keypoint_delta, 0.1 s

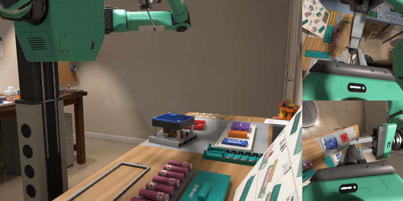R -24 -215 925, 29 71 64, 31 -70 64, 29. L -14 -194 950, -32 70 -64, -90 -1 44, 26. Base. Camera 309, 0 15 99, 100 1 0

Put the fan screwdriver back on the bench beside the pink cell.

R500500501509479519491519482 L499501502523499487476498510 B500500500
